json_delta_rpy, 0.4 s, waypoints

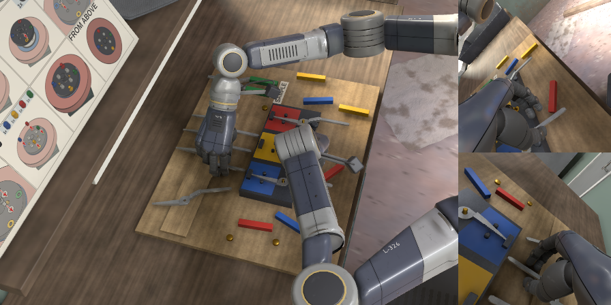R 596 34 30, 0 0 -100, -1 100 0, 18, tips 15 30 124, 24 63 125, 6 63 126, -10 40 66, -22 39 60. L 400 28 66, 5 0 -100, 5 100 0, 21, tips 15 -28 125, 24 -67 126, 6 -61 124, -10 -40 66, -21 -39 60. Base. Camera 267 815 1094, 24 -59 -77, -95 -32 -5

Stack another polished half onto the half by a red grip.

{"right": {"position": {"x": 0.1, "y": 0.0, "z": 0.2}, "thumb": {"thumb_x": 0.1, "thumb_y": -0.3, "thumb_z": 0.1}, "middle": {"middle_x": 0.0, "middle_y": -0.1, "middle_z": -0.7}, "ring": {"ring_x": 0.2, "ring_y": 0.1, "ring_z": -0.6}, "little": {"little_x": 0.2, "little_y": 0.0, "little_z": 0.1}}, "left": {"grip": 0.75, "thumb": {"thumb_x": -0.2, "thumb_y": 40.7, "thumb_z": -1.5}, "index": {"index_x": -7.9, "index_y": -38.7, "index_z": -2.3}, "middle": {"middle_x": 0.0, "middle_y": 16.9, "middle_z": -47.0}, "ring": {"ring_x": 0.0, "ring_y": -0.1, "ring_z": -0.2}, "little": {"little_x": 0.3, "little_y": -0.1, "little_z": -0.4}}, "base": {"forward": 0.0, "left": 0.1, "turn_left": 0.0}}
